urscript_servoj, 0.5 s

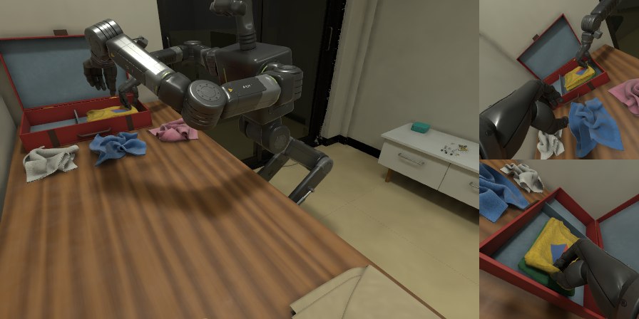R joints 86 98 -78 123 71 -52 32, 435 -430 64, 5 0 -100, 100 0 5, 3, tips 12 34 125, 20 52 126, 4 52 126, -13 47 122, -28 49 109. L joints 99 13 -59 75 99 -72 -22, 545 -87 242, 3 -24 -97, -12 96 -24, 30, tips 15 -24 124, 21 -69 125, 4 -69 125, -12 -70 122, -28 -72 109. Torso joints 169. Base. Camera 652 851 471, -47 -72 -51, -84 54 0
servoj([1.5055, 1.7188, -1.3567, 2.1435, 1.2309, -0.9037, 0.5588]) # right
rq_move(248) # right
set_thumb([0.012, 0.034, 0.125]) # right
set_index([0.020, 0.052, 0.126]) # right
set_middle([0.004, 0.052, 0.126]) # right
set_ring([-0.013, 0.047, 0.122]) # right
set_little([-0.028, 0.049, 0.109]) # right
servoj([1.7322, 0.2295, -1.0235, 1.3078, 1.7365, -1.2555, -0.3871]) # left
rq_move(175) # left
set_thumb([0.015, -0.024, 0.124]) # left
set_index([0.021, -0.069, 0.125]) # left
set_middle([0.004, -0.069, 0.125]) # left
set_ring([-0.012, -0.070, 0.122]) # left
set_little([-0.028, -0.072, 0.109]) # left
set_torso([0.169])
set_base([0.000, 0.000, 0.0000])

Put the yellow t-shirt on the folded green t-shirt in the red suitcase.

servoj([1.4986, 1.7154, -1.3588, 2.1366, 1.2431, -0.9113, 0.5500]) # right
rq_move(255) # right
set_thumb([0.017, 0.055, 0.117]) # right
set_index([0.020, 0.039, 0.121]) # right
set_middle([0.004, 0.045, 0.123]) # right
set_ring([-0.013, 0.048, 0.122]) # right
set_little([-0.027, 0.049, 0.109]) # right
rq_move(174) # left
set_index([0.021, -0.070, 0.126]) # left
set_middle([0.004, -0.070, 0.125]) # left
set_little([-0.028, -0.071, 0.109]) # left
set_base([0.000, 0.000, 0.0002])
